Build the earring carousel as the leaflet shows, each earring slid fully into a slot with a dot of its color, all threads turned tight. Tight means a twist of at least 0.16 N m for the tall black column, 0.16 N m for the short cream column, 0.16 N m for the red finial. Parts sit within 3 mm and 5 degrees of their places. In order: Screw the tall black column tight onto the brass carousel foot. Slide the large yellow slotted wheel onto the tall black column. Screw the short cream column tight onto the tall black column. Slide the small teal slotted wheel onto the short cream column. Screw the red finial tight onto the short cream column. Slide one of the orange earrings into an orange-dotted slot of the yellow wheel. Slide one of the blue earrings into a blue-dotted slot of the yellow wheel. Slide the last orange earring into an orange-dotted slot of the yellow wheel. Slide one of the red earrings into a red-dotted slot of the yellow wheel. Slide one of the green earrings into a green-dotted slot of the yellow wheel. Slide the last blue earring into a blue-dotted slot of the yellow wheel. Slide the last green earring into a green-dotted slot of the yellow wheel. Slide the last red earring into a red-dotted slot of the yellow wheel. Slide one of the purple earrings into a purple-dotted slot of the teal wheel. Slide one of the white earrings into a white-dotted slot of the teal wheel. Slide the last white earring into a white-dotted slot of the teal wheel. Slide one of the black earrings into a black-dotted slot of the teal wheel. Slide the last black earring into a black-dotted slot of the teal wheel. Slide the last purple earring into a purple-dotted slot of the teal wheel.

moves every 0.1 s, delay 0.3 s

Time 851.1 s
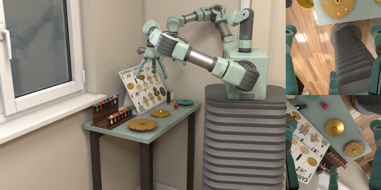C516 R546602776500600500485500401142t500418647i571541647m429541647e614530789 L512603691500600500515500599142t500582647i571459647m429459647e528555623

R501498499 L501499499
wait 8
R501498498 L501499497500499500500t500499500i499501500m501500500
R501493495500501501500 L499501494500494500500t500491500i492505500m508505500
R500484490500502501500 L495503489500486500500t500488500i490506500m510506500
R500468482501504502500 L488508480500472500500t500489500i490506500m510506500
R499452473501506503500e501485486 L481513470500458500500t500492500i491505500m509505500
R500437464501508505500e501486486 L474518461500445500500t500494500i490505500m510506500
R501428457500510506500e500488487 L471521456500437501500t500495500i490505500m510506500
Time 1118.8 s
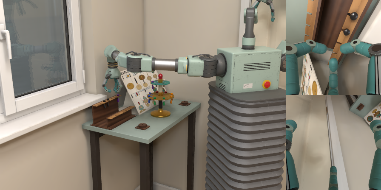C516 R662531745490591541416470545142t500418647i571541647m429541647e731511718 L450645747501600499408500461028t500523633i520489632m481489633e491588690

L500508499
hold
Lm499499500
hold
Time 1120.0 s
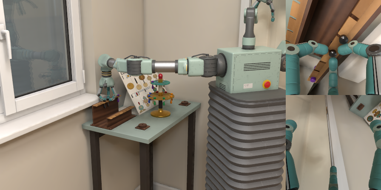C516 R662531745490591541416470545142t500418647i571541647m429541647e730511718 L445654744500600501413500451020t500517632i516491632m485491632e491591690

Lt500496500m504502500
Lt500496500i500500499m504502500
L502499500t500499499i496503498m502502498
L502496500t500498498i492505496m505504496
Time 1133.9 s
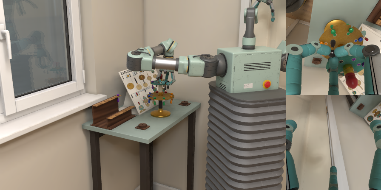C516 R662531745490591541416470545142t500418647i571541647m429541647e730510718 L534631748491598515406497467009t500511631i513493632m488494631e491583689

hold
Lt500497499m507503495
hold
L499499501
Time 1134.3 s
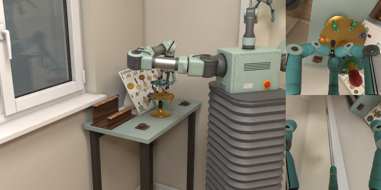C516 R662531745490591541416470545142t500418647i571541647m429541647e730510718 L534631750492598516405497468009t500511631i513493632m488494631e491583690

L496499504
L493499507
L492500511
L493500512
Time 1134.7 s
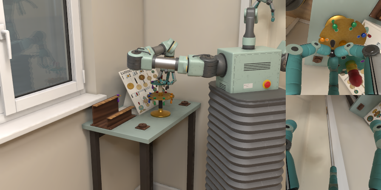C516 R662531745490591541416470545142t500418647i571541647m429541647e730510718 L534631750492598516405498468009t500511631i513493632m489494631e491583690

L495501511
L497500508
L499500504
hold
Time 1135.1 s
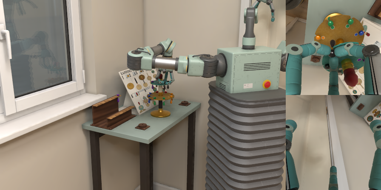C516 R662531745490591541416470545142t500418647i571541647m429541647e730510718 L531631754492598516405498468009t500511631i513493632m488494631e491583692

hold
Li493504496
hold
Lt500497499i495503497m505502496
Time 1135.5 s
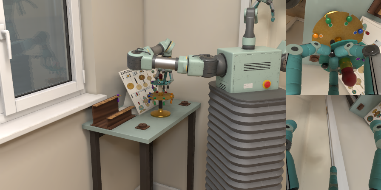C516 R662531745490591541416470545142t500418647i571541647m429541647e730510718 L530632755492598516405498468009t500511631i513493632m489494631e491583692

Lt500499500i498501499m502501499
Lt500501500i500499500m499500500
L501498499t500502500i501499500m498499500
Lt500504500i502498500m497498500
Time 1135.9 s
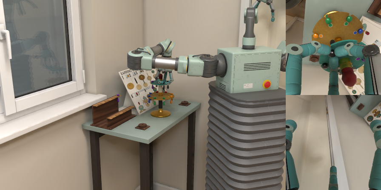C516 R662531745490591541416470545142t500418647i571541647m429541647e730510718 L530632755492598516405498468010t500511631i514494632m488494631e491583692

Lt500505500i504498500m496498500
Lt500508501i506496500m494496501
Li504497500
Lt500505501m497497501
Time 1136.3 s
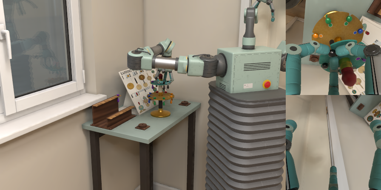C516 R662531745490591541416470545142t500418647i571541647m429541647e730510718 L530632755492598516405498468016t500515632i516492632m485493631e491583692

hold
L501498499
L502494497
L503489493
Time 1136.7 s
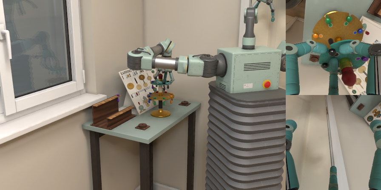C516 R662531745490591541416470545142t500418647i571541647m429541647e730510718 L530632755492598516405498468028t500522633i520489633m481489632e491583692

L500485482500501500500
L494485472
L477489466500499499500
L458495469499496498500
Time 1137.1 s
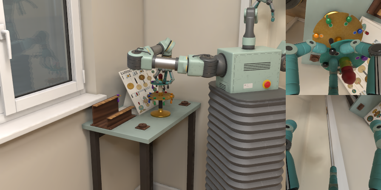C516 R662531745490591541416470545142t500418647i571541647m429541647e730510718 L531630753492598516405498468028t500522633i520489633m481489632e491583691

L437503481499489496500
L423511496498483495500
L416518508497477494500
L413521516496474494500
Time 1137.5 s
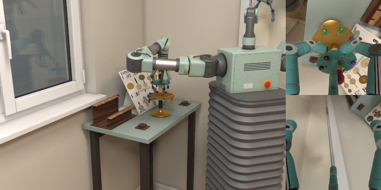C516 R663531744490591541416470545142t500418647i571541647m429541647e730511718 L520627744494599515406499465028t500522633i520489633m481489632e491585676

L413523519496473494500
L414523521496473495500
L418522525495478497500e499498542
L424521530495484498500e501496556
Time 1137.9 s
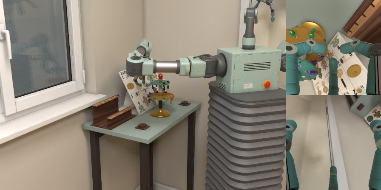C516 R662531745490591541416470545142t500418647i571541647m429541647e730511719 L493634748498599510419504442028t500522633i520489633m481489632e491588673

L436523538495494500500
L449526543495502501500
L467529538496506502500
L483530527497507502500
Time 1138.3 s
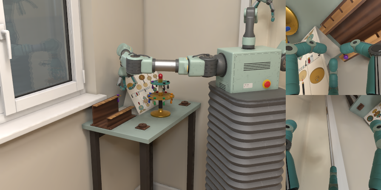C516 R662531744490591541416470545142t500418647i571541647m429541647e731511718 L468641756501600504432504426028t500522633i520489633m481489632e491587688

L495526514
L500519506
L501510501
L502504500
